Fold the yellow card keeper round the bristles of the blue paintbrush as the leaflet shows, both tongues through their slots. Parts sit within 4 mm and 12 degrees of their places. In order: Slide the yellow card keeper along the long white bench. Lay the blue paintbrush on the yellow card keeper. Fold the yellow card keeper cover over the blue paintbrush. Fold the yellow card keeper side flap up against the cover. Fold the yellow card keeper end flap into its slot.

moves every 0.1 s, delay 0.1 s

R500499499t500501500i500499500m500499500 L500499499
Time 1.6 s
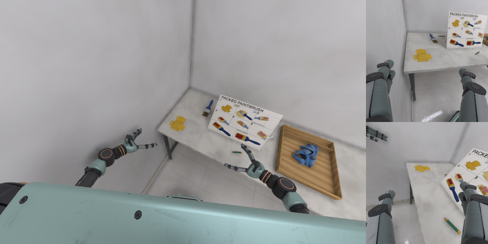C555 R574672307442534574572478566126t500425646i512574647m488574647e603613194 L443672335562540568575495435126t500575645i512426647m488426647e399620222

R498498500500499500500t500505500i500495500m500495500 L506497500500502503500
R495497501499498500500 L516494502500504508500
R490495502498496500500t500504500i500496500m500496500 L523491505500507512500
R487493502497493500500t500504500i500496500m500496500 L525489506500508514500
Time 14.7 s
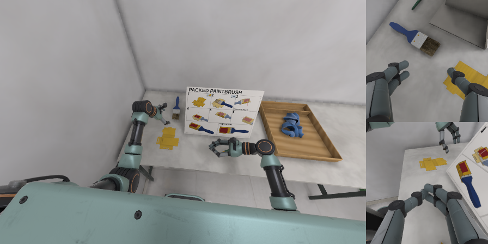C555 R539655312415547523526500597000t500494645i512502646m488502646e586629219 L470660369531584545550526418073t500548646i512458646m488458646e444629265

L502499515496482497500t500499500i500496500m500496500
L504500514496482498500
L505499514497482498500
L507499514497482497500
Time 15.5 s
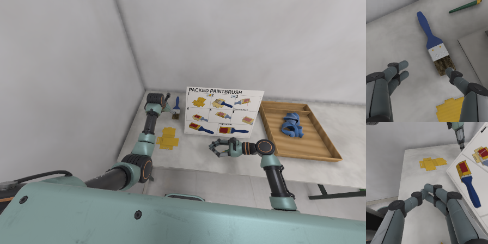C555 R539655312415547523526500597000t500494645i512502646m488502646e586629219 L475661382512587547588512454074t500546646i512455646m488455646e456622276

L515499513496482498500
L516499513496482497500
L517499513497482497500
L515499510498485498500
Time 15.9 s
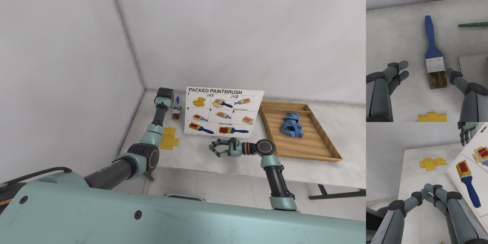C555 R539656312415547523526500597000t500494645i512502646m488502646e586629219 L482661389503589545598506480074t500546646i512455646m488455646e462615284

L511499506498489498500
L506498504499493499500
L503498502500497499500
hold
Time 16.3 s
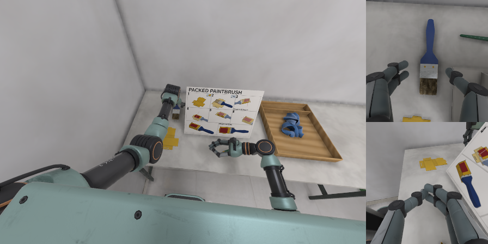C555 R539656312415547523526500597000t500494645i512502646m488502646e586629218 L486661392499591542600504494075t500546646i512455646m488455646e466609289

hold
L499499499500500500500
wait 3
L500509498t500496500i500504500m500504500
L500518498t500494500i500505500m500505500
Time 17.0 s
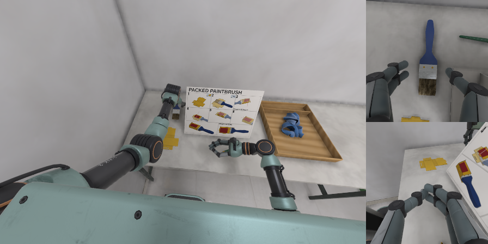C555 R539656312415547523526500597000t500494645i512502646m488502646e586629218 L486661392499590543600504495074t500546646i512455646m488455646e466608290

L500521498t500497500i500503500m500503500
L500517499t500493499i500506500m500506500
L499513498t500501500i500500501m500500501
L499510498i500499500m500499500
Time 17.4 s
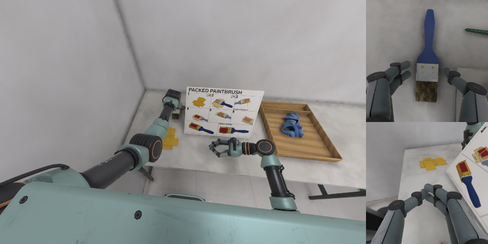C555 R539656312415547523526500597000t500494645i512502646m488502646e586629218 L487670392499591542600504495062t500540645i512460647m488460647e466608290

L499506499t500503500
L499502499
L499501499
hold
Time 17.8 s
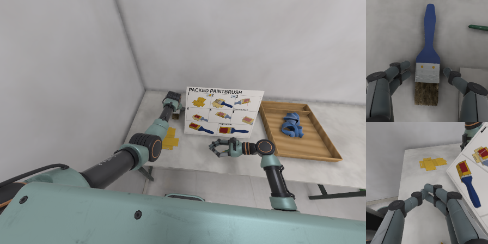C555 R539655312415547523526500597000t500494645i512502646m488502646e586629219 L486673392499591542600504495067t500543645i512459647m488459647e465608291

hold
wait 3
L499498499
hold
hold
